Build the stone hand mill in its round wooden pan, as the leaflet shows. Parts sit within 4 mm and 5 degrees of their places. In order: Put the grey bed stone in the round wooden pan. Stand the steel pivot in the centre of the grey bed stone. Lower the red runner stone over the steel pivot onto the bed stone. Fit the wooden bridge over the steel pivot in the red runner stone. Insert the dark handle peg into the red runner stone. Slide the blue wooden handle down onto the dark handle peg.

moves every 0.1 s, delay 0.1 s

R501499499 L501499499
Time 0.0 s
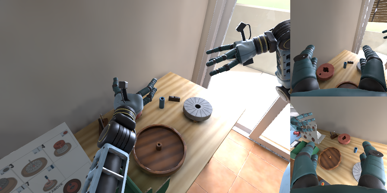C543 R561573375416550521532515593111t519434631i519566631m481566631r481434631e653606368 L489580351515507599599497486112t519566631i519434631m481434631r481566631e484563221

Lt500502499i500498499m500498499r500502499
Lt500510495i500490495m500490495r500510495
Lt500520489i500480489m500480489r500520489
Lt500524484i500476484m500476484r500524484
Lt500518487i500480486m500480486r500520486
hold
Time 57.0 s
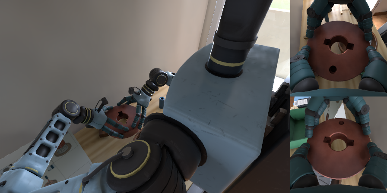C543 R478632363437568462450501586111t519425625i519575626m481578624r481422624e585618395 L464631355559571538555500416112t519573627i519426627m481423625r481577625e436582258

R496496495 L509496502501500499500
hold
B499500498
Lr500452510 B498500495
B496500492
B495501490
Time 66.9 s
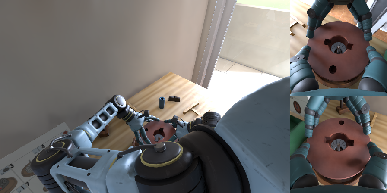C543 R519653345429568521528501596111t519425625i519575626m481577624r481422624e631625312 L504652349568571483476500403112t519573627i519426627m481423625r481576625e449588288

R495518501e496502503 L510520496
R496512501 L510515496
R495506501 L509509497
R496503502 L508505497
R497502501 L507501498
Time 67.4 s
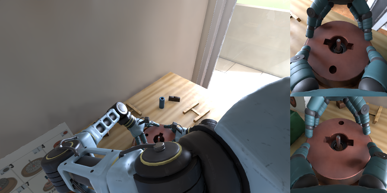C543 R519661345429567521528501596111t519425625i519575626m481578624r481422624e632626312 L504661349568571483476500403112t519573627i519426627m481423625r481577625e451591290

R499502501 L504501499
R500502501 L501501500
R501502500 L498501501m500548510
R503502500 L496501501
R504501499 L495501501
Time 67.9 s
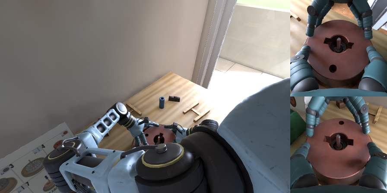C543 R520661345429567521528500596111t519425625i519575626m481576625r481423625e633625312 L503661350568571483476500403112t519573627i519426627m481427627r481575626e451591290

R504501499 L496500500
R503501499 L498500500m500541508r500457508
Rm500457508 L500500499m500539507r500459507
Rm500459508 L501500499r500461507
Rr500542508 Lm500536507r500462507
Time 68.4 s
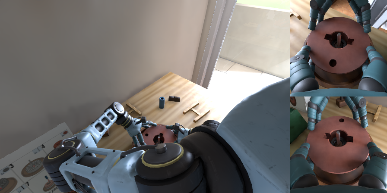C543 R521661344429567521529500596111t519425625i519575626m481572628r481428627e634625312 L501661350568571483476500403112t519573627i519426627m481431629r481570629e451591290

R500500500m500461507r500541508 Lm500535507r500463507
Rm500462507 Lm500534507r500464507
Rr500540507 Lm500533506r500465507
Rm500464507r500539507 Lm500531506r500466507
Rr500538507 Lm500530506r500467507
Rm500465507r500537507 Lm500529506r500468506
Rm500466507r500536507 Lm500528506r500469506
Rm500467507r500535507 Lm500527506r500470506
Rr500534507 Lm500526506r500471506
Rm500468507r500533507 L502500499m500525506r500473506
R501500500m500469507r500532507 L501500499r500474506
R503499499 L499498500m500524506r500475506
